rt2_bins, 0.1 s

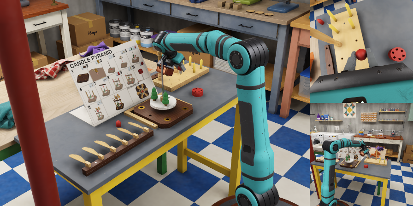R 704 -278 104, -1 -59 -81, -100 3 -1, 30. Base. Camera -463 1129 904, 61 -63 -48, -73 -68 -3

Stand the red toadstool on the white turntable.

0 120 132 129 132 127 114 255 128 128 128
